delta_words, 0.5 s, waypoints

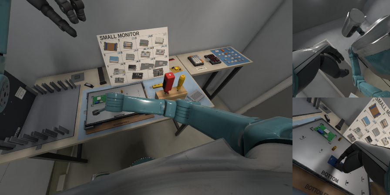R -164 518 303, -5 100 -3, -21 1 98, 3, tips 15 33 124, 16 57 125, 6 45 63. L -148 79 238, 57 76 -32, -66 65 37, 34, tips 15 -22 124, 21 -72 125, 4 -71 125. Base. Head -16 54. Camera 566, 0 81 58, 100 0 0

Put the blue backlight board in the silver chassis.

R down 4 tipaway 0 close 3t501506499i501495499m500500500 L left 3 down 5 near 3 tipaway 1 ccw 3 tipleft 2 open 1t500501500i500500499m500500500
